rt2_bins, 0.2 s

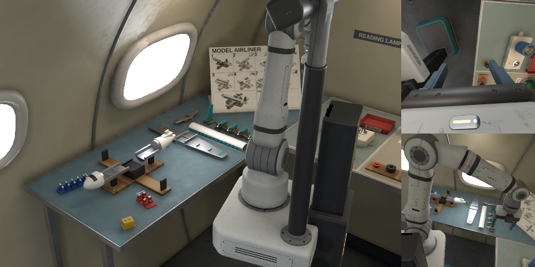R 21 -427 321, 0 0 -100, -17 -99 0, 85. Base. Camera -248 1312 1080, 32 -81 -49, -93 -37 0

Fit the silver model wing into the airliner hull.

0 168 132 110 128 128 90 79 128 128 128
